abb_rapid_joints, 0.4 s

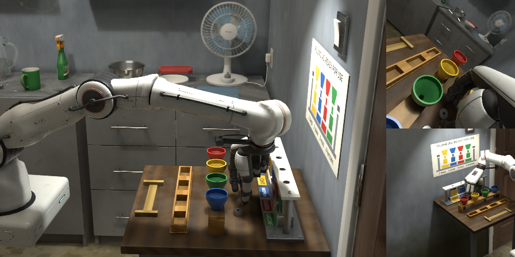R joints 6 57 42 -4 117 -152, 730 47 41, 0 1 -100, -26 97 1, 43, tips 21 35 176, 34 98 178, 9 99 178, -14 57 93, -30 56 84. Torso joints 375. Base. Camera 754 -1206 694, -12 93 -35, 99 13 1
MoveAbsJ [6.2,56.5,42.4,-4.5,117.2,-151.9], vmax, fine, tool0;
g_MoveTo 42.5;
Set_thumb [21.0,34.8,176.2];
Set_index [33.7,97.9,177.5];
Set_middle [8.6,99.4,177.7];
Set_ring [-13.9,56.8,93.4];
Set_little [-30.1,55.7,84.4];
Set_torso [375.1];
Set_base [0.0,0.0,0.0];

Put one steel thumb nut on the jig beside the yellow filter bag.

MoveAbsJ [6.3,57.1,44.5,-2.9,114.0,-151.7], vmax, fine, tool0;
g_MoveTo 30.2;
Set_thumb [21.6,41.4,175.7];
Set_index [33.7,94.5,177.6];
Set_middle [8.6,94.6,177.7];
Set_ring [-14.0,56.8,93.3];
Set_little [-29.9,55.5,84.2];
Set_base [-0.2,-0.1,0.0];
